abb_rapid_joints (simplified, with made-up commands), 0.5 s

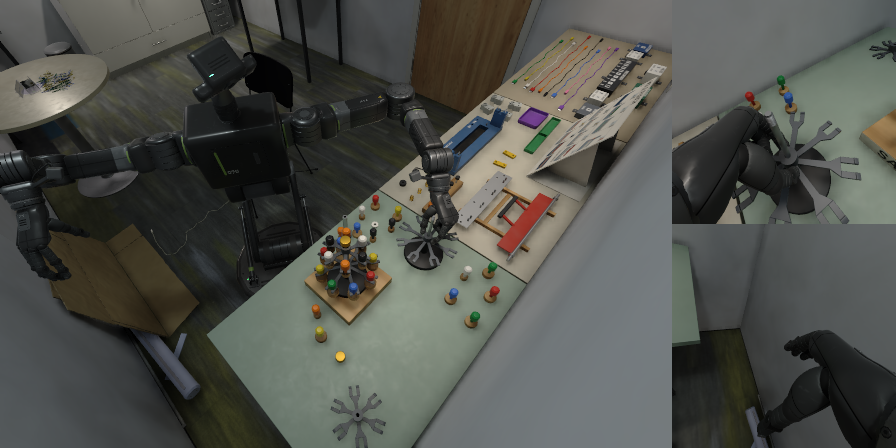R joints 116 89 -68 115 -86 90 -140, 398 -398 280, 3 20 -98, 99 -15 0, 96, tips 15 -12 123, 21 106 124, 4 106 125, -13 107 122, -28 104 102. L joints 93 101 -86 103 94 -46 30, 438 518 101, 15 -36 -92, -92 -38 0, 17, tips 15 -24 124, 16 -67 126, 7 -44 66, -9 -42 59, -22 -40 53. Torso joints 200. Base. Camera 939 181 913, -60 7 -80, 20 98 -6
T_ROB_R: MoveAbsJ [115.7,88.8,-68.1,114.8,-86.4,89.7,-140.2], v10, fine, tool0;
T_ROB_R: g_MoveTo 96.0;
T_ROB_R: Set_thumb [15.0,-12.0,123.1];
T_ROB_R: Set_index [21.1,105.6,124.2];
T_ROB_R: Set_middle [4.0,106.3,125.3];
T_ROB_R: Set_ring [-12.5,106.7,121.6];
T_ROB_R: Set_little [-28.1,104.4,102.2];
T_ROB_L: MoveAbsJ [93.5,101.5,-86.4,102.6,94.4,-46.2,29.9], v10, fine, tool0;
T_ROB_L: g_MoveTo 16.7;
T_ROB_L: Set_thumb [15.2,-23.7,124.4];
T_ROB_L: Set_index [15.8,-66.7,125.9];
T_ROB_L: Set_middle [6.6,-44.2,66.1];
T_ROB_L: Set_ring [-9.3,-41.7,58.8];
T_ROB_L: Set_little [-22.1,-40.1,53.4];
Set_torso [200.4];
Set_base [0.0,0.0,0.0];

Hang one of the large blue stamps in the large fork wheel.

T_ROB_R: Set_thumb [14.9,-12.0,123.1];
T_ROB_L: MoveAbsJ [94.2,102.2,-85.2,101.0,96.7,-48.4,26.9], v30, fine, tool0;
T_ROB_L: g_MoveTo 19.4;
T_ROB_L: Set_thumb [15.2,-23.3,124.4];
T_ROB_L: Set_index [15.6,-70.7,125.2];
T_ROB_L: Set_middle [6.6,-44.0,73.0];
T_ROB_L: Set_ring [-10.2,-41.6,64.4];
T_ROB_L: Set_little [-21.6,-38.8,58.3];
Set_base [0.0,-0.1,0.0];
